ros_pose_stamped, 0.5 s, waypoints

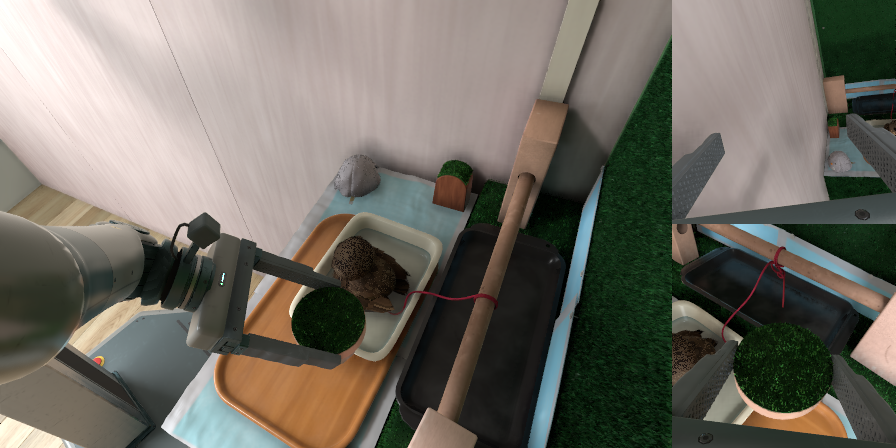R 306 -625 1036, 54 -58 -61, -73 -68 0, 95. L 502 72 1459, 54 -78 -32, -84 -53 -13, 128. Camera 167 -841 1528, 41 50 -77, 68 -73 -11
right_pose: {position: {x: 0.3059, y: -0.6254, z: 1.0358}, orientation: {x: 0.822, y: -0.360, z: 0.405, w: 0.176}}
right_gripper: {position: 0.0946}
left_pose: {position: {x: 0.5016, y: 0.0716, z: 1.4590}, orientation: {x: 0.690, y: -0.426, z: 0.536, w: 0.234}}
left_gripper: {position: 0.1280}

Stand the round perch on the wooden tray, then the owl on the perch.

right_pose: {position: {x: 0.2814, y: -0.6353, z: 0.9472}, orientation: {x: 0.814, y: -0.377, z: 0.400, w: 0.185}}
right_gripper: {position: 0.0870}
left_pose: {position: {x: 0.5015, y: 0.0717, z: 1.4591}, orientation: {x: 0.690, y: -0.426, z: 0.536, w: 0.234}}
